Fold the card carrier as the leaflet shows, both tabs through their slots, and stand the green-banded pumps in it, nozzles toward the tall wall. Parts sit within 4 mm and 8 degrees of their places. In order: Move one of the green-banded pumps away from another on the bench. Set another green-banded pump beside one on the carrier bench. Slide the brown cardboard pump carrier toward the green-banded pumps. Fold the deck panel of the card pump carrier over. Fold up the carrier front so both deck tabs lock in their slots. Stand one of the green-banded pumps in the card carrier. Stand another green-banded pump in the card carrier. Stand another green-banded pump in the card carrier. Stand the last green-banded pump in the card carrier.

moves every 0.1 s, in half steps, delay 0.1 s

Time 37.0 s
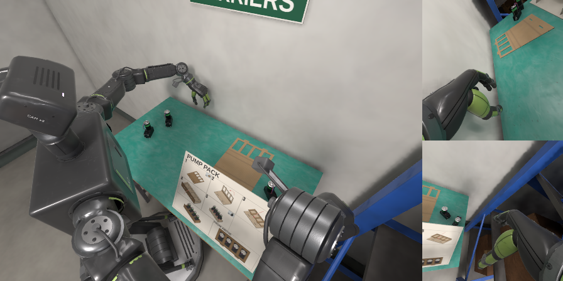C549 R547611285500600499589501545096t515488623i521606624m504606625r487607622l472604602e498616228 L478686478500600500409500541044t515483625i524424626m506423626r490460566l479461559e392626455

B502501495
B502501494
B502501493
B503501492
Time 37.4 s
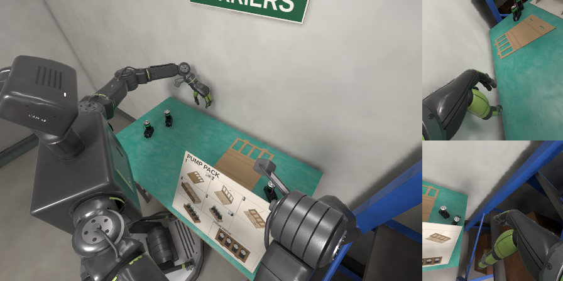C549 R548611283500600499590501543096t515488623i521606624m504606625r487607622l472604602e497616227 L481686478500600500409500542044t515483625i524424626m506423626r490460566l479461559e394626455

B503502492
B503502492
B503501493
B502501493
